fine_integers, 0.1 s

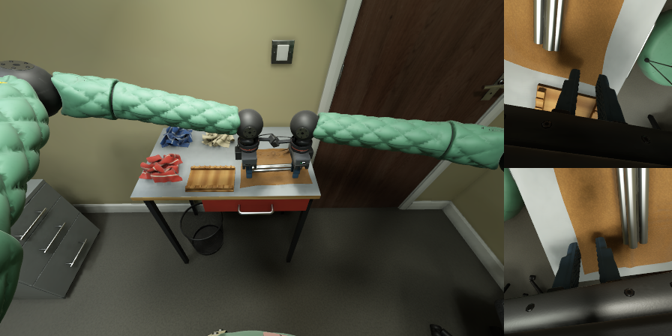R 666 -161 848, 0 0 -100, 100 7 0, 21. L 658 10 857, 0 0 -100, -100 -6 0, 22. Base. Head 0 46. Camera 144 -2 1418, 69 0 -72, 0 -100 0
66564,-16078,84788,21433,22924,54,2119,65807,957,85737,-22879,21456,18,2199,0,0,0,-5,8004

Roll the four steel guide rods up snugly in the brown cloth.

66285,-16266,83122,21487,22982,-39,2119,65522,-921,83389,-22901,21475,14,2199,0,0,0,5,7998
